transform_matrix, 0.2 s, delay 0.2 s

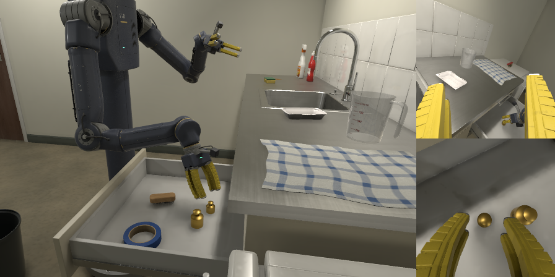R 555 -402 73, 41 -26 -88, -55 -84 0, 53. L 553 70 554, 68 -73 -7, -65 -65 40, 110. Camera 699 -1206 586, -17 92 -35, 98 19 2
right matrix: 0.732 -0.546 0.406 0.555 -0.479 -0.837 -0.263 -0.402 0.484 -0.002 -0.875 0.073; gripper: 0.053
left matrix: 0.335 -0.652 0.680 0.553 0.225 -0.646 -0.730 0.070 0.915 0.397 -0.070 0.554; gripper: 0.110

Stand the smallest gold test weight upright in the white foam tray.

right matrix: 0.732 -0.545 0.409 0.557 -0.478 -0.838 -0.264 -0.403 0.487 -0.002 -0.874 0.068; gripper: 0.052
